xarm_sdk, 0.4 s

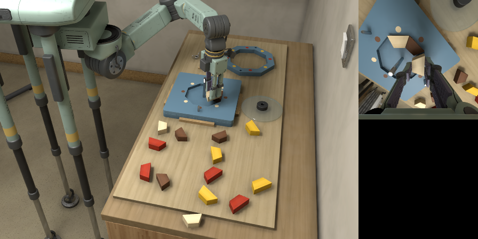R 609 -34 952, 0 0 -100, 61 -79 0, 29. Base. Camera 616 -1156 1771, -8 76 -65, 99 11 0
arm.set_servo_cartesian([608.9, -34.2, 952.3, 179.9, 0.2, 37.5])
arm.set_gripper_position(203)
base.move(0.0, 0.0, 0.0)

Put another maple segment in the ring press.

arm.set_servo_cartesian([609.2, -34.7, 946.1, 179.9, 0.2, 37.4])
arm.set_gripper_position(147)
base.move(-0.2, 0.1, 0.0)
